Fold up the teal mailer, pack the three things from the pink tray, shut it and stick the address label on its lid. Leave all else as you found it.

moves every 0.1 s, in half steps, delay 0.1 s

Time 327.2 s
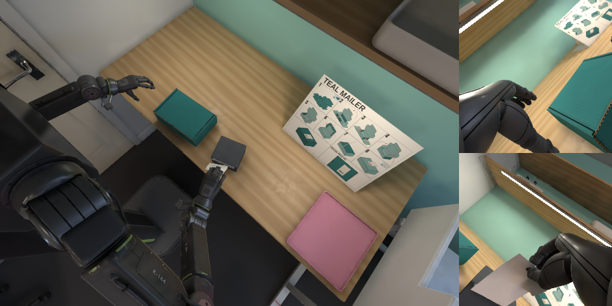C570 R484689302530565570526424559000t511538602i518544605m504547604r490540600l477544592e477626206 L406692389536591519420541456079t513506604i518415606m504415605r489414602l477415587e309657331

hold
R495494509502502498500
R488484527502504498500
R478472554502506498500
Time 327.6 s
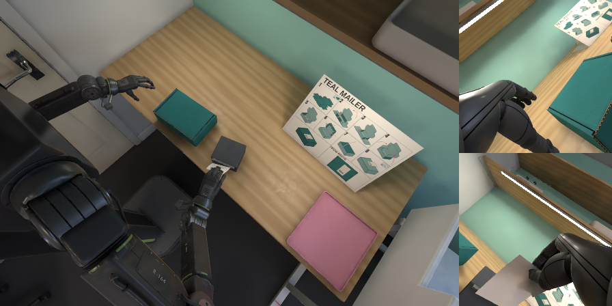C570 R484689302530564570526423559000t510538602i514544604m503546604r490540600l477543592e476626206 L406692389536591519420541456079t513506604i518415606m504415605r489414602l477415587e309657331

R468460582502508498500
R459454603504512499500
R453454617504512499500
R451460622502512498500t507519491i502485493r500501501
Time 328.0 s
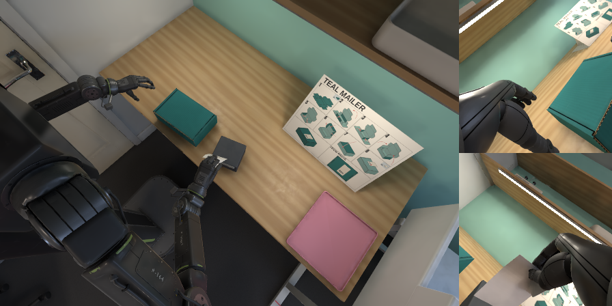C570 R480684314534563570528422556000t510538602i514544604m503546604r490540600l477543592e472634208 L406692389536591519420541456079t513506604i518415606m504415605r489414602l477415587e309657331

R448468624502512498500
R444478625502510498500 Lt500494500i500503500m500505500r500505500l500504502
R438488625502510500500i498486493r500499500 Lt500489500i500509500m500511500r500510500l500508504
R434494626500510500500e431586620 L502500502498506502500t500489500i500509500m500511500r500511500l500509504
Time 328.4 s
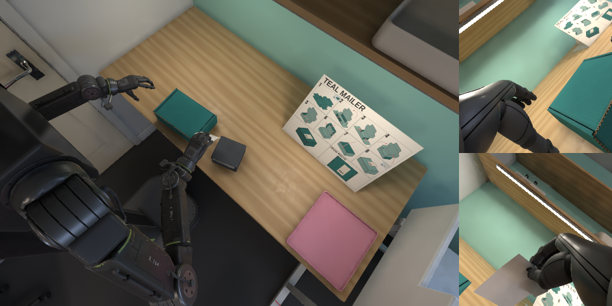C570 R472678334540562568531421553000t512538603i519544605m504547604r490541601l477543592e461652220 L406692389536591519420541456077t513505605i518416606m504416605r489415602l477416588e309657331

R430498626500510500500e430572626 L505502505492514503500t500490500i500509500m500512500r500511500l500510503
R431498622500510500500i496488494e432558628 L511504512485522506500t500489500i500509500m500512500r500511500l500511501
R433498618500510500500e432542626 L514506516481530507500t500488500i500509500m500512500r500511500l500512500
R442498611500508500500 L518508519476536511500t500489500i500509500m500510500r500511500l500510500e498454627
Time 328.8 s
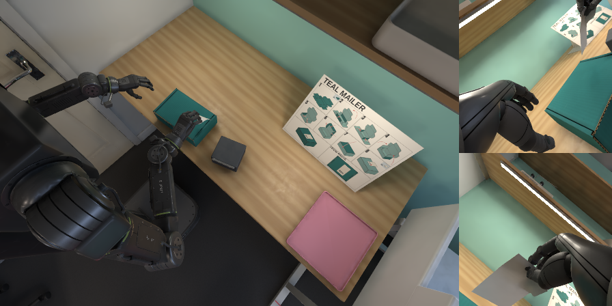C570 R462678354545561565534421551000t513537603i522543604m504547604r490540601l477543592e449665240 L407693389535592514417538460050t513492605i518428606m504431606r489429602l477429592e307656338

R451500602500506502500 L517510521476538513500t500496500i500510500r500505500l500504500e513452627
R464502596 L521510521478540515500t500497500i500506500r500505500l500503500
R477506594500502502500t504520490i493487494 L524510519481540518500t500498499i500503499
R488512583 L537510513488542516500t500490498i500505499m500503499
